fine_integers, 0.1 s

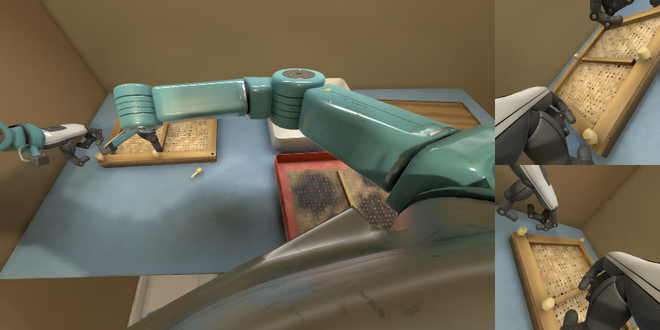R 563 62 107, 7 1 -100, 98 17 7, 21, tips 16 21 106, 17 72 108, 6 43 74. L 635 242 63, 2 -1 -100, -77 64 -2, 23, tips 17 -21 106, 16 -75 108, 7 -43 74. Base. Head -26 57. Camera 137 -30 513, 49 -24 -84, -44 -90 0
56307,6207,10698,19909,23675,757,2129,1642,2134,10642,1657,7196,10798,639,4330,7392,63536,24199,6332,-13334,28300,-321,2314,1674,-2093,10642,1633,-7503,10804,664,-4311,7387,0,0,0,-4502,10007

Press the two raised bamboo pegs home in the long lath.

56660,7830,10599,19813,23687,916,2165,1637,2142,10642,1637,7187,10800,641,4348,7363,63255,24183,9335,-11552,28983,-926,2122,1657,-2138,10648,1703,-7169,10799,664,-4396,7335,4,-7,-4,-4500,10007
